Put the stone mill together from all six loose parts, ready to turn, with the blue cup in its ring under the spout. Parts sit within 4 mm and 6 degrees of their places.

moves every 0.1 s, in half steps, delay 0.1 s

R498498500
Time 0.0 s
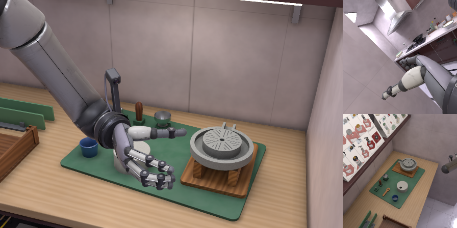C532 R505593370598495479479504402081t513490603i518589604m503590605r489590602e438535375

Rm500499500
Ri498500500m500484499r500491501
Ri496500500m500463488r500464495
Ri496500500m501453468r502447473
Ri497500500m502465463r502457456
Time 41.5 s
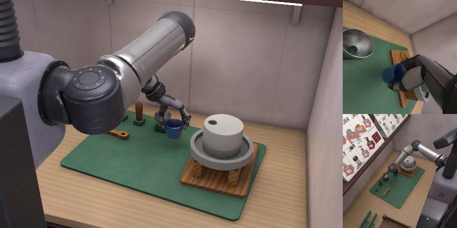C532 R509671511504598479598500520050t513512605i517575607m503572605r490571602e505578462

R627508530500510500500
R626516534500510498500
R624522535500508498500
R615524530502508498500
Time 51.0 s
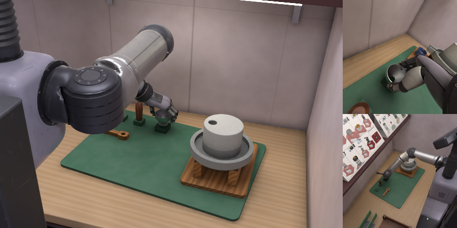C532 R498675535505594535599500484053t513510605i518576608m503573606r489573602e493588469

R511418481500506498500r500499500
R527416454500510500500
R548420424500512500500
R559424408500514500500
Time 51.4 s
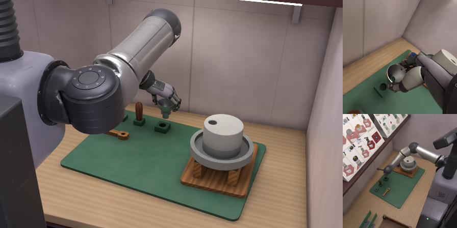C532 R501662531507593535598500481053t513510605i518576607m503574606r489572602e497578466

R564430399500514500500
R566434397500514500500
R566436397500514500500
R566438397500514500500
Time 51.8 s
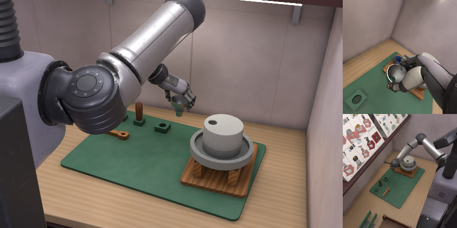C532 R511652516510593535597500474053t513510605i518576607m503574606r489572602e509564455

R566438397498514500500
R567438395498514500500
R566438397498514500500
R564440399498514500500
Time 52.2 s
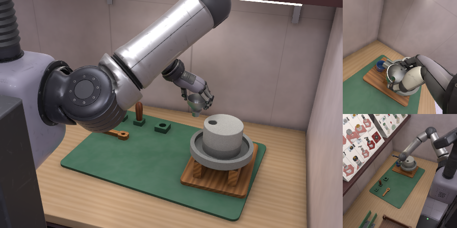C532 R522641499512593534594500467053t513510605i518576607m503574606r489572602e519556438

R554456413498512500500
R540480435
R524498459500506500500
hold
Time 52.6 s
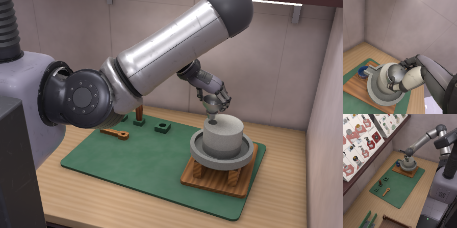C532 R533634483514593533592500460053t513510605i518577607m503574606r489572602e526553420

hold
hold
hold
R498500500499500496500t498512499m501489498
R496504501497500491500
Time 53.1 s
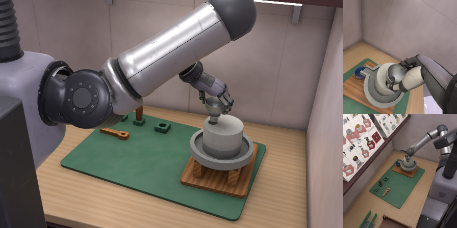C532 R534634481514593533591500459053t513510605i518577607m503574606r489572602e527554417

R493508503495500491500
R493512503497500493500
R495512503499500496500
R498514502
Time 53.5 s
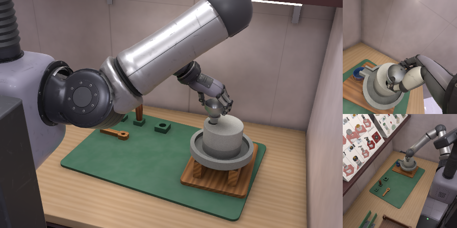C532 R533635481518593531591496459053t512510605i518576607m503574606r489572602e526553421

R498512500
R498514500
R500516498
R500514500
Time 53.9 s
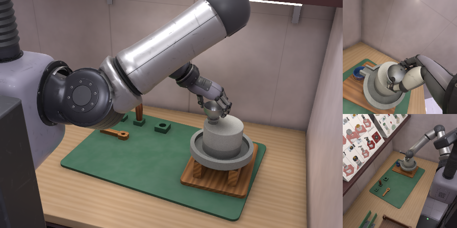C532 R533638482519593531591495459053t512510605i518576607m503573605r489572602e526554423

R498514500
R498512500
hold
R500504500
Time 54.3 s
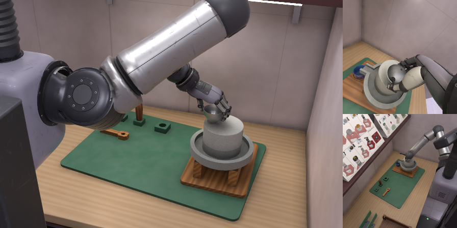C532 R533640482519593531591495459053t512509605i518576607m503573605r489572602e526555424

hold
R500502500
hold
R498498500
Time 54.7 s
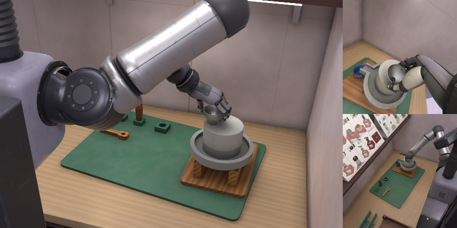C532 R533641482519593531591495459053t512510605i518576607m503573605r489572602e526555424

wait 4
Rt500512499i500499500m500491499r500499500
hold
hold
hold
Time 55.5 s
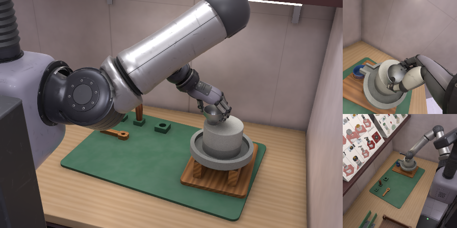C532 R533641482519593531591495459052t512510605i518576607m503573606r490572602e526555424

Rt500508499m501493499
Rt500502500m500498500
Rt500499500i500501500m500501500r500501500
Rt500498500i500503500m500503500r500503500
Rt500497500i500504500m500504500r500505500
Rt500493500i500504499m500507500r500508500
Rt500488500i500506499m500508500r500510500
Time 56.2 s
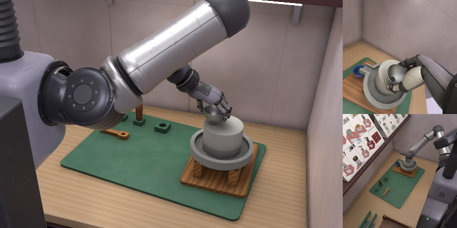C532 R533641482519593531591495459058t513507605i518579607m503576606r489574602e526555424

Ri500508498
hold
Ri500503499
R498492500i500499500
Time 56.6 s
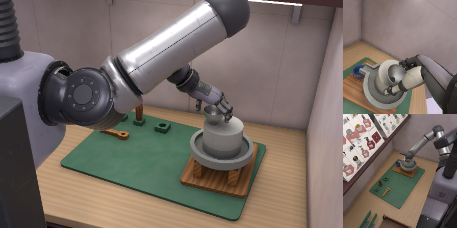C532 R533641482519593531591495459077t513495605i518585606m503584606r489584602e526555424

R498474500500498500500i500498500
R498450500500494500500
R494426501500482500500
R485422506498468502500
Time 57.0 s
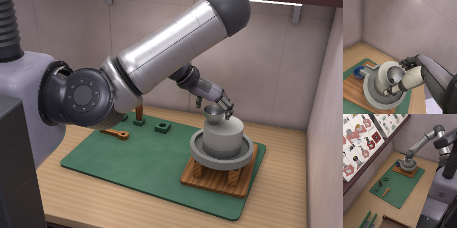C532 R533637482519593531592495460076t513495605i518583606m503584606r489584602e526554422

R465446517498458502500
R445482530496454501500
R429514542496452501500
R417536550496452501500
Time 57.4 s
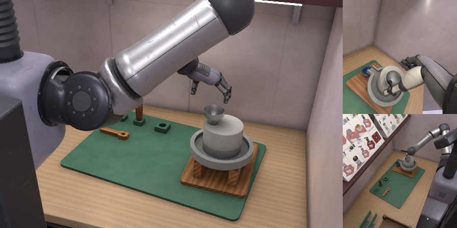C532 R529628484511594533598496480076t513495605i518584605m503584606r489584602e525550415

R411548553496450501500
R405554552496450501500
R403558552496450501500
R403558554498452502500
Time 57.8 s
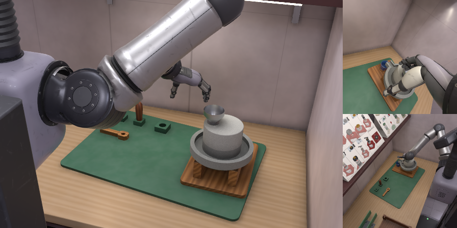C532 R514635493501595532600496509076t513495605i518584605m503584606r489584602e522550426

R403560554498452502500e474530579
R405560554498452502500
R405560554496452501500
R405558554496452499500
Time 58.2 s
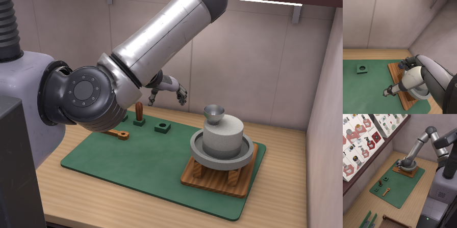C532 R498645502492595529593497536076t513495605i518584605m503584606r489584602e517554440

R403558554496450499500
R403558554498450500500
R403558554498450500500
R405560554498452500500
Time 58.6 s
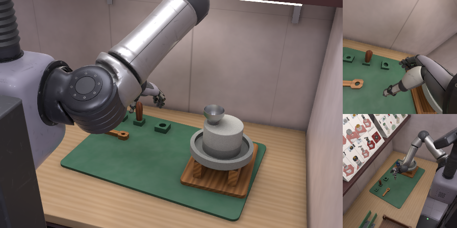C532 R484654510486596524581498558076t513495605i518584605m503584606r489584602e510560452

R407560554496452499500
R411562551496452497500
R420566544498452498500
R438570535498458498500e469566534
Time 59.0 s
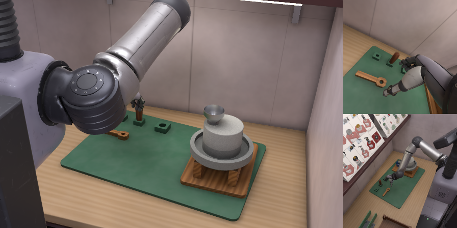C532 R466666520480597516559499581076t513495605i518584605m503584606r489584602e500568462

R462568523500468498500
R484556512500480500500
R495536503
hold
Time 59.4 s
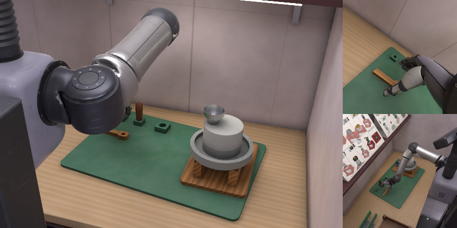C532 R458676525478597510542500591076t513495605i518584605m503584606r489584602e496578467

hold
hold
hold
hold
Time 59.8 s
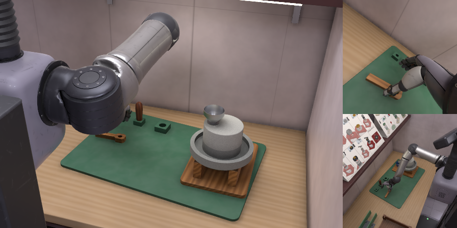C532 R458679525478597510539500592076t513495605i518584605m503584606r489584602e496580467

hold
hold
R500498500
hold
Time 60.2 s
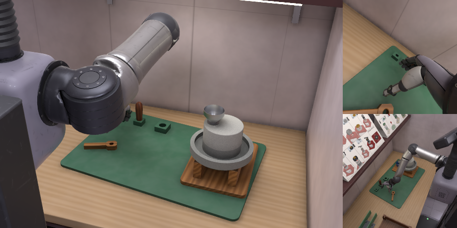C532 R458679525478597510539500592076t513495605i518584605m503584606r489584602e496580467

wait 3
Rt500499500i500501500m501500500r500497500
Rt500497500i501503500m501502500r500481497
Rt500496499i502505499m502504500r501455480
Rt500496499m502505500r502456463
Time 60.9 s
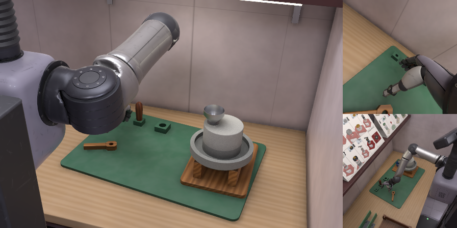C532 R459679525478597510539500592079t513494605i518585605m504584606r489578602e496580467

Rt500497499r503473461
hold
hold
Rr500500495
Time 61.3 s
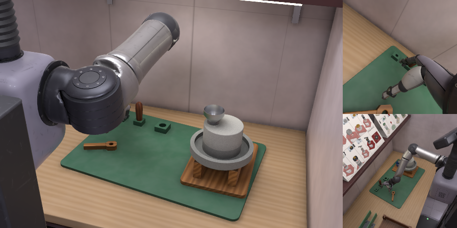C532 R459679525478597510539500592081t513490603i520589604m505589606r491534561e496580467

R497498495t500510501i500494501m500495500r500500496
R495498491500494500500t500517502i500488501m500488500
R491498482500488500500t500515501i500488501
R486500472500478500500t500512500i500490500m500489500
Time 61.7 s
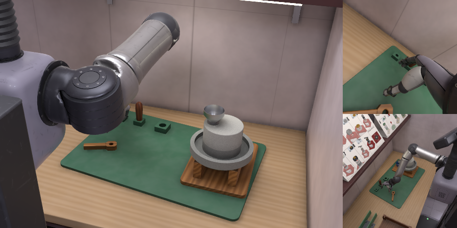C532 R458679525478597510539500592072t513498605i519582606m505584606r491533556e496580467

R480500460500470498500t500510500i500490500m500489500
R477502452500464498500t500506500i500490500m500488500
R474502445500460500500t500505500i500502500m500500499
R472502443500458500500t500499500i501500500m500500499
